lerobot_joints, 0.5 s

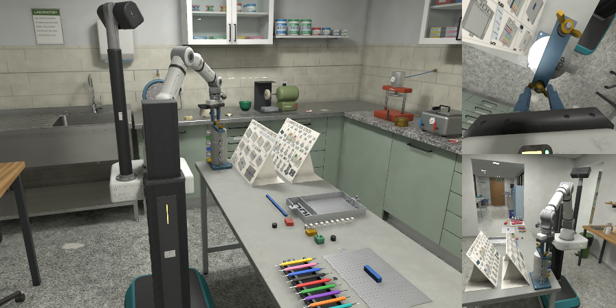R joints 41 31 89 0 60 112, 499 -381 274, 0 -1 -100, -46 89 -1, 33. Torso joints 558. Base. Camera -1548 109 713, 92 -26 -30, -28 -96 0
{"j1.pos": 40.8, "j2.pos": 31.4, "j3.pos": 88.6, "j4.pos": -0.4, "j5.pos": 59.8, "j6.pos": 112.2, "grip.pos": 30, "t1.pos": 557.5, "forward.pos": 0.0, "left.pos": 0.0, "turn_left.pos": 0.0}

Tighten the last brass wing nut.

{"j1.pos": 40.8, "j2.pos": 31.6, "j3.pos": 88.1, "j4.pos": -0.5, "j5.pos": 60.2, "j6.pos": 118.9, "grip.pos": 27, "t1.pos": 557.6, "forward.pos": 0.0, "left.pos": 0.0, "turn_left.pos": 0.0}
